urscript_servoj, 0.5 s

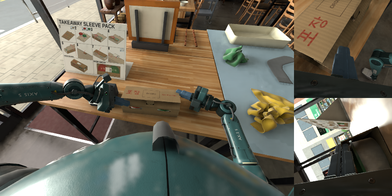R joints 7 18 -6 93 -84 58 26, 496 -105 70, 45 89 -11, -24 0 -97, 1. L joints 72 69 -100 122 -83 24 -35, 393 134 81, 25 -73 -64, -95 -32 0, 0. Torso joints 386. Base. Head 7 52. Camera 103 9 507, 61 7 -79, 11 -99 0
servoj([0.1202, 0.3065, -0.1102, 1.6274, -1.4711, 1.0113, 0.4507]) # right
rq_move(253) # right
servoj([1.2616, 1.2009, -1.7488, 2.1245, -1.4462, 0.4269, -0.6092]) # left
rq_move(255) # left
set_torso([0.386])
set_base([0.000, 0.000, 0.0000])
set_head([0.1138, 0.9080])

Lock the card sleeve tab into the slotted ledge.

servoj([0.1060, 0.2910, -0.0946, 1.6143, -1.4457, 1.0156, 0.3520]) # right
rq_move(255) # right
servoj([1.2607, 1.1978, -1.7525, 2.1210, -1.4513, 0.4301, -0.6024]) # left
set_base([0.000, 0.000, 0.0001])
